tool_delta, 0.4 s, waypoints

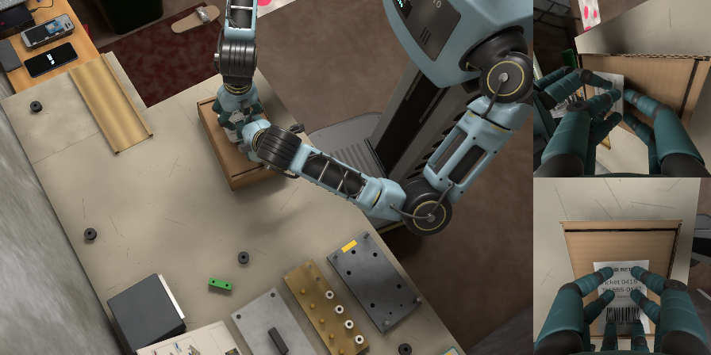R -13 1034 587, 0 100 -1, 92 1 40, 22, tips 18 -19 131, 19 19 131, -19 19 131, -19 -19 131. L 15 1017 528, -23 82 53, 33 57 -75, 1, tips 18 8 132, 19 -9 131, -19 -8 131, -19 9 131. Base. Camera 1114, 5 92 39, 100 -5 0

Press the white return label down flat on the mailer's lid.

R500500506499501500501t501500500i500500500m500500500r500498501 L499500500500500500536t500523498i500486500m500484500r500522499 B500500500
